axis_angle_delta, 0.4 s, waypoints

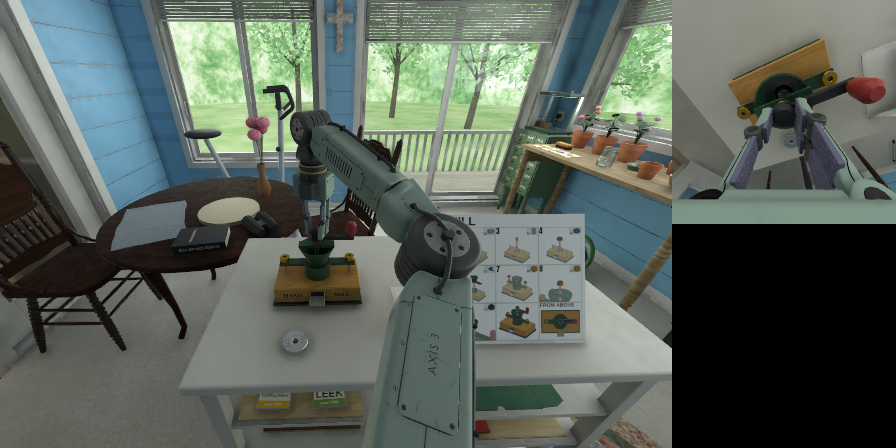R 816 129 205, 0 0 -100, -25 -97 0, 27. Base. Camera 246 11 551, 86 10 -50, 12 -99 0

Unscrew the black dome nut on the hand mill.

position: 0.1 -0.1 0.0; rotation: 0.00 -0.01 1.00 36.8; gripper: 0.0
